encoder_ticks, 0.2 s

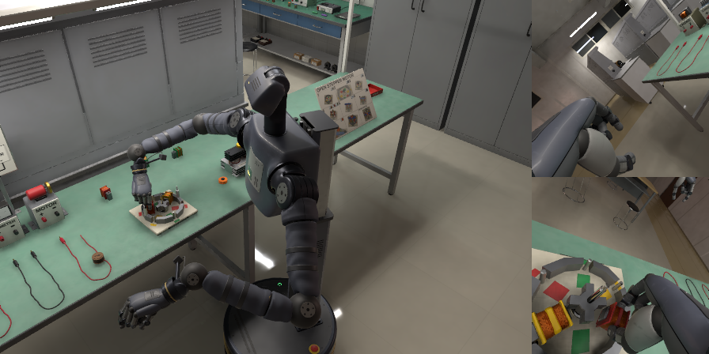R joints 32 63 -41 88 103 -72 -76, 464 -343 838, -1 0 -100, 11 99 0, 14, tips 15 27 124, 15 66 125, 6 45 63, -10 43 56, -22 42 51. L joints 20 52 -19 115 20 -55 33, 599 328 973, 46 9 -88, -89 9 -45, 23, tips 15 -20 124, 15 -73 125, 6 -43 74, -10 -40 66, -22 -39 59. Torso joints 702. Base. Camera 533 1122 1997, -30 -75 -59, -93 37 1
2413,2766,1580,3052,3225,1225,1188,14,15,27,124,15,66,125,6,45,63,-10,43,56,-22,42,51,2272,2638,1832,3355,2281,1421,2420,23,15,-20,124,15,-73,125,6,-43,74,-10,-40,66,-22,-39,59,702,0,0,2048

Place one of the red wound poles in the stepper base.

2414,2767,1580,3053,3225,1225,1189,0,17,48,116,19,46,117,6,45,63,-10,43,56,-21,42,51,2272,2638,1832,3355,2281,1421,2420,23,14,-20,124,15,-73,125,6,-43,74,-10,-40,66,-21,-39,59,702,0,0,2048
